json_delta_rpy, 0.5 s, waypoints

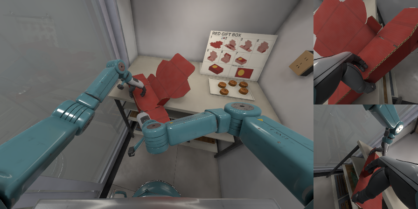R 408 56 841, 19 -1 -98, 90 40 17, 83, tips 15 -2 124, 21 95 126, 5 96 125. L 638 126 823, -3 19 -98, -39 90 18, 50, tips 15 -15 124, 21 -82 125, 5 -79 125. Base. Head 0 50. Camera 164 -1 1304, 64 0 -77, 0 -100 0

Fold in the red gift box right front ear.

{"right": {"position": {"x": 70.0, "y": -20.1, "z": 0.0}, "rotation": {"roll": -0.1, "pitch": 0.2, "yaw": -0.1}, "thumb": {"thumb_x": 0.1, "thumb_y": -0.1, "thumb_z": 0.2}, "index": {"index_x": -0.3, "index_y": -0.6, "index_z": 0.0}, "middle": {"middle_x": -0.2, "middle_y": 0.6, "middle_z": 0.1}}, "left": {"position": {"x": -3.8, "y": 8.2, "z": -16.0}, "rotation": {"roll": 2.3, "pitch": 1.2, "yaw": 0.2}, "thumb": {"thumb_x": 1.1, "thumb_y": 0.0, "thumb_z": 0.0}, "index": {"index_x": 0.1, "index_y": 1.0, "index_z": 0.8}, "middle": {"middle_x": 0.0, "middle_y": -0.1, "middle_z": 0.0}}, "base": {"forward": 0.4, "left": -0.1, "turn_left": 0.0}, "head": {"pan": -0.2, "tilt": 0.0}}
